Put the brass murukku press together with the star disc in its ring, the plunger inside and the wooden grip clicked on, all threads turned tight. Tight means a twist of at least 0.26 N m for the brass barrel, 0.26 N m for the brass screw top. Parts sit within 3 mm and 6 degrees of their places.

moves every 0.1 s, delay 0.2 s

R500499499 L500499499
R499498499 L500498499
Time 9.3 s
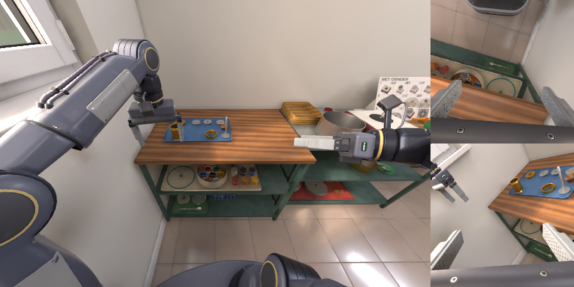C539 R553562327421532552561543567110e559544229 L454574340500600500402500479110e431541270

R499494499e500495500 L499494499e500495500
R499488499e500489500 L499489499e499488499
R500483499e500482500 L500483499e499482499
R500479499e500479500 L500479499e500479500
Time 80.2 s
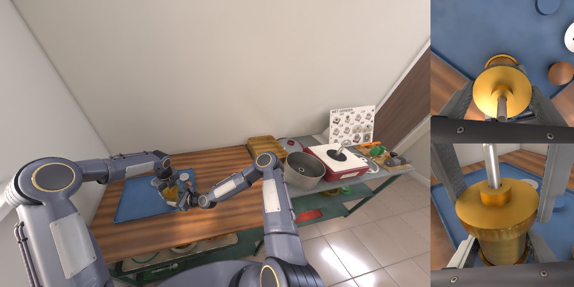C540 R438680353415542532535500594060e549608344 L440666352500600500581500559075e406567294

L500501499500535500500
L500501499500513500500
L500501499500503500500
hold
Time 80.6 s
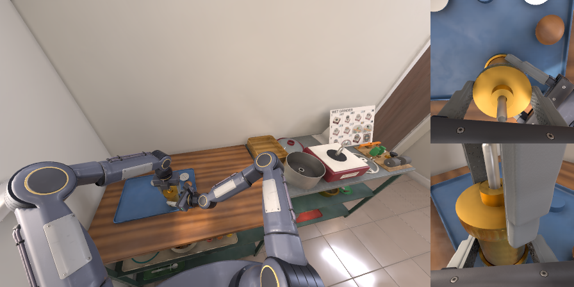C540 R438680353415542532535500594060e549608344 L440666352500600500600500502075e403570295

L500499499500500500500
hold
hold
hold
L500499499500500500511
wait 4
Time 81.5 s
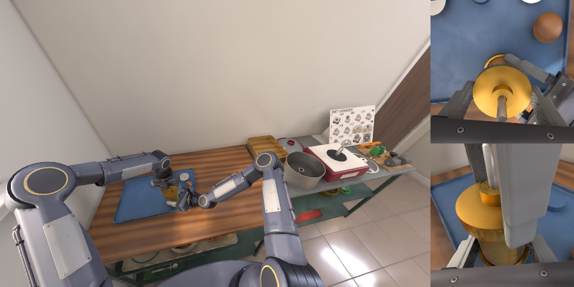C540 R438680353415542532535500594060e549607344 L440666352500600500600500502075e403570295

hold
L501500499500498500500
L500500499500482500500
L500501499500460500500
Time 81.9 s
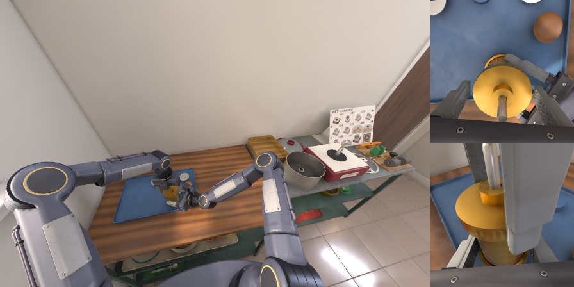C540 R438680353415542532535500594060e549607344 L440666352500600500600500503086e403570295

L500501499500448500500
L501500499500444500500
L500499499500445500500
L500499500500443500500
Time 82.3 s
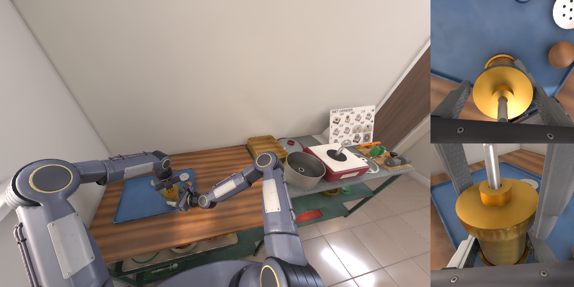C540 R438680353415542532535500594060e549607344 L440667352500600500576500565086e407566294

L500499499500444500500
L501499499500444501500
L500499499500444501500
L500499500500443500500
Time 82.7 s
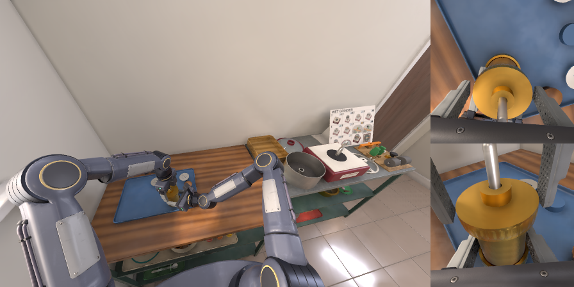C540 R438680353415542532535500594060e549608344 L440667352500600499492500600086e414562294

L500499499500445500500
L501500499500445500500
L501500499500444500500
L500499499500445500500
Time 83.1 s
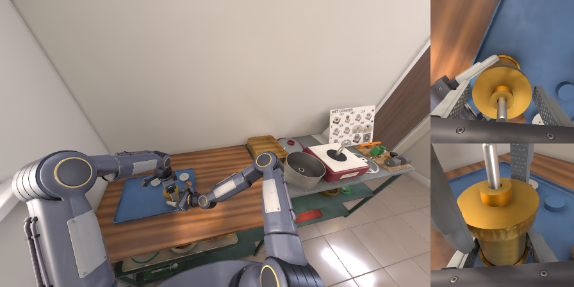C540 R438680353415542532535500594060e549608344 L440667352500600500428500569086e421559294

L500499499500445500500
L500499499500445500500
L500500499500445500500
L500500499500444500500
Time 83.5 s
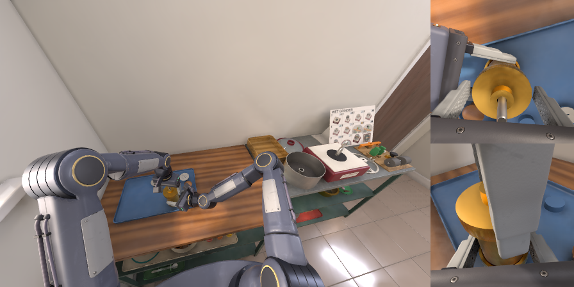C540 R438680353415542532535500594060e549608344 L440667352500600500400500494086e428557294

L500499499500444500500
L500499499500443500500
L500500499500444500500
L500500499500444500500
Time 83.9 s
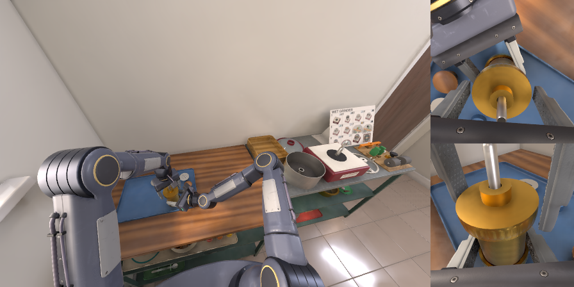C540 R438680353415542532535500594060e549608344 L440667352501600500437500422086e436556294

L500499499500445500500
L500499499500444500500
L500500499500444500500
L500499499500445500500
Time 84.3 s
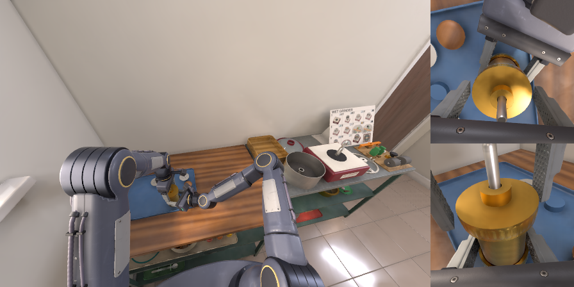C540 R438680353415542532535500594060e549608344 L440667352501600500516500401086e446555294

L500499499500444500500
L500499499500445501500
L500500499500445500500
L500500499500447500500
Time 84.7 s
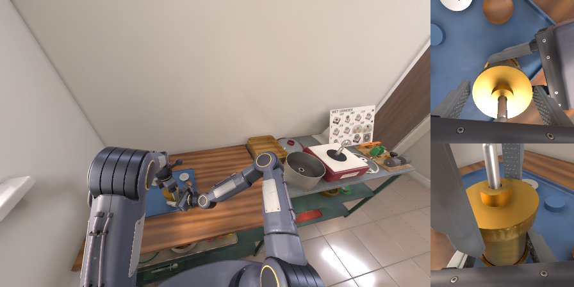C540 R438680353415542532535500594060e549608344 L440667352500600500584500445086e456557294

L500500499500460500500
L500499499500480500476
L500499499500493500500
L500500499500498500500
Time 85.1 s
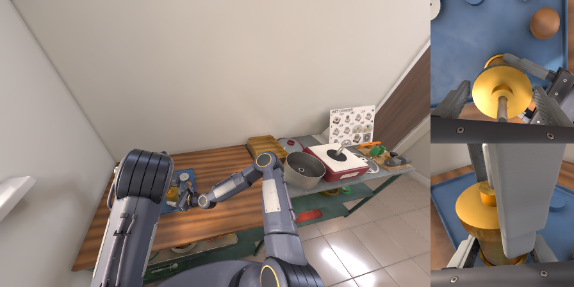C540 R438680353415542532535500594060e549607344 L440667352500600500600500499086e463559295

L500500499500499500500
hold
L500499499
hold
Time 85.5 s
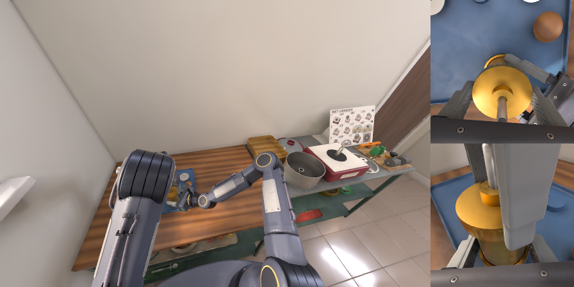C540 R438680353415542532535500594060e549607344 L440667352500600500600500502075e463560295

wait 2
L500499499500523500500
L500499499500547500500
L500499499500557500500
L500499499500556500500
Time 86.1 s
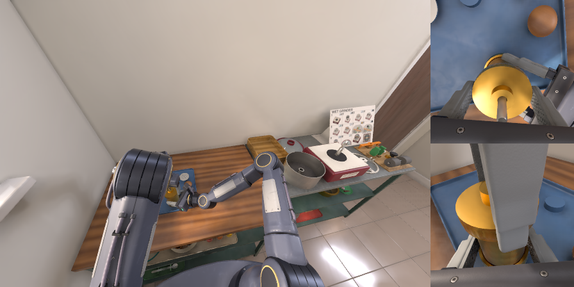C540 R438680353415542532535500594060e549607344 L440667352500600500595500468075e459558295

L500499499500556500500
L500499499500555500500
L500499499500555499500
L500499499500556499500
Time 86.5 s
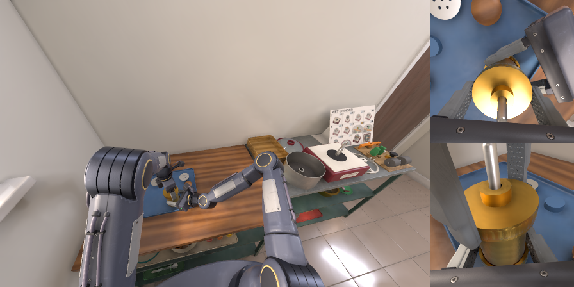C540 R438680353415542532535500594060e549607344 L440667352500600500540500408075e449556294

L500499499500556499500
L500499499500555500500
L500499499500557500500
L500499499500557500500
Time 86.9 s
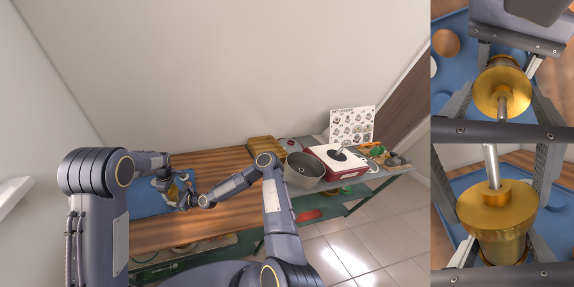C540 R438680353415541532535500594060e549607344 L440667352500600500449500414075e440556294

L500499498500556500500
L500499498500556500500
L500499498500557500500
L500499498499555500500
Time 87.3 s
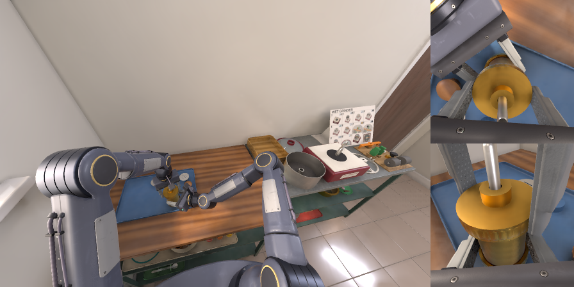C540 R438680353415541532535500594060e549607344 L440667352500600500404500470075e431556294

L500499498499555500500
L500499498500556500500
L500499498500557500500
L500499498500556500500
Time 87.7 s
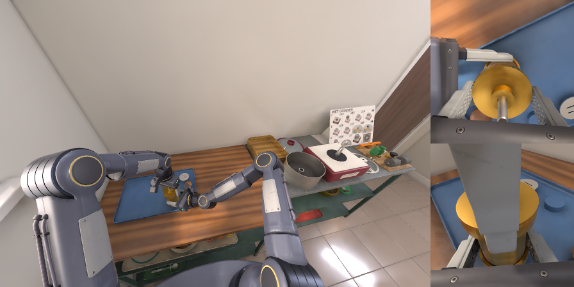C540 R438680353415541532535500594060e549607344 L440667352500600500414500551075e423558294

L500499498500556500500
L500499499500556500500
L500499499500556500500
L499499499500557500500
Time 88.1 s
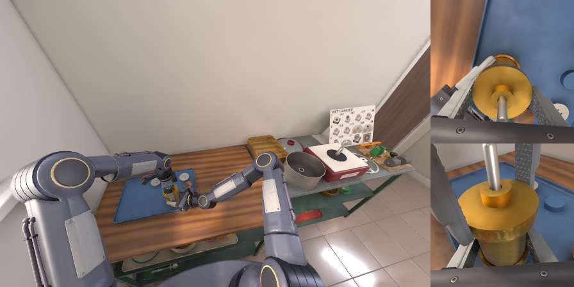C540 R438680353415541532535500594060e549607344 L440667352500600500479500598075e416561294

L499499499500557500500
L499499499500557500500
L500499499500556500500
L500499499500557500500
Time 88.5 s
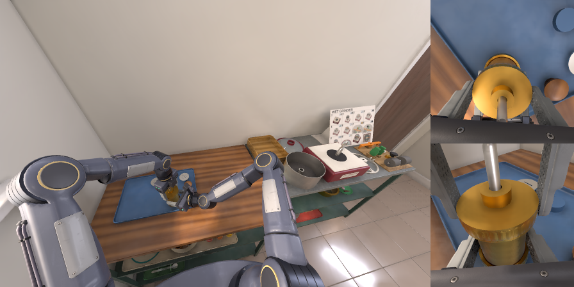C540 R438680353415542532535500594060e549607344 L440667352500600500567500574075e409565294

L500499499500557500500
L500499499500552500500
L500499499500533500500
L500498499500511500500
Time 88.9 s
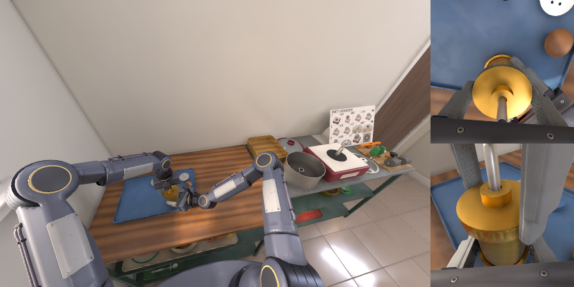C540 R438680353415541532535500594060e549608344 L440667352500600500599500511075e403570295

hold
hold
L500498499500500500511
hold
hold
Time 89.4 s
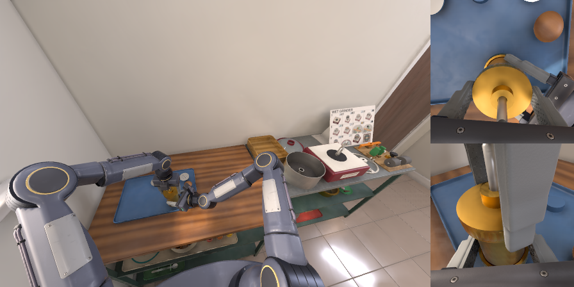C540 R438680353415541532535500594060e549607344 L440667352500600500600500501075e403570295

hold
L501500499500496500500
L500500499500477500500
L500500499500457500500
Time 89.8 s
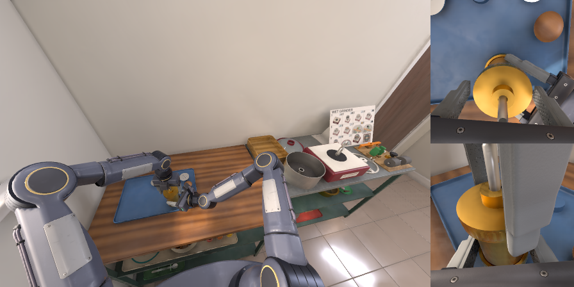C540 R438680353415541532535500594060e549608344 L440667352500600500600500504086e403570295

L500499499500446500500
L501499499500444500500
L501499500500444501500e512493501
L500500499500445501500
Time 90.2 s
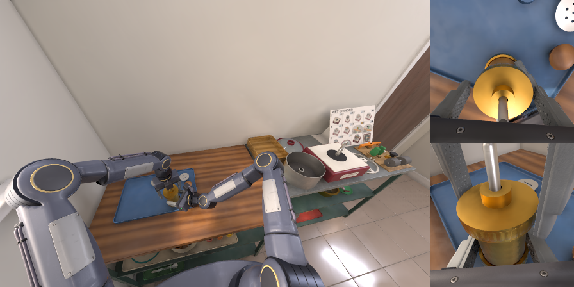C540 R438680353415541532535500594060e549608344 L440667352500600500572500569086e408566294

L500500499500445500500
L500499499500444500500
L500499499500444500500
L501499499500445500500
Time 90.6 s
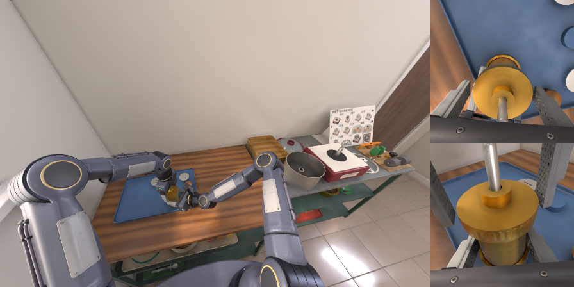C540 R438680353415541532535500594060e549608344 L440667352500600499498501600086e413563295

L500499499500445500500
L500499500500445500500
L500499499500444500500
L501499499500444500500
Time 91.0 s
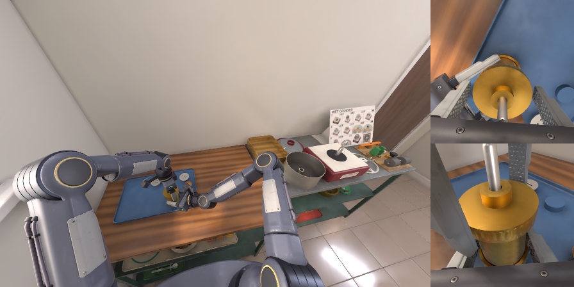C540 R438680353415541532535500594060e549608344 L440667352500600499426501567086e420560294

L500499499500445500500
L500500499500444500500
L500500499500444500500
L501499499500444500500
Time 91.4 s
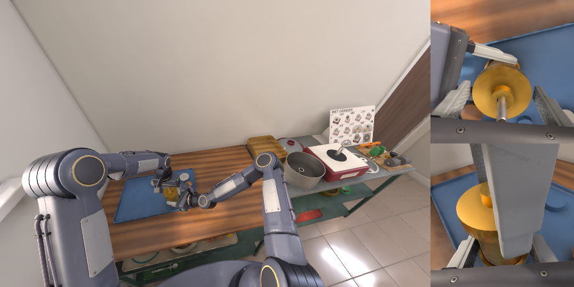C540 R438680353415541532535500594060e549608344 L440667352501600500400501490086e428557294

L500499499500445500500
L500500499500445500500
L500500499500444500500
L500499499500444500500
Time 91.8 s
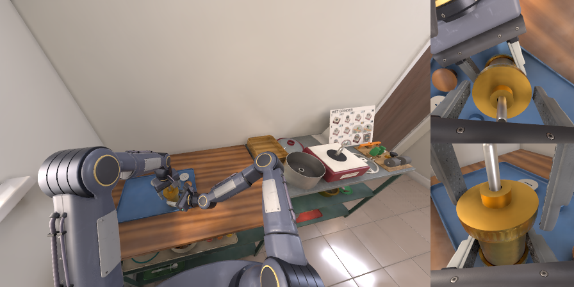C540 R438680353415541532535500594060e549608344 L440667352501600500440501420086e436556294

L500499499500444500500
L500500499500444500500
L500500499500445500500
L500499499500445500500
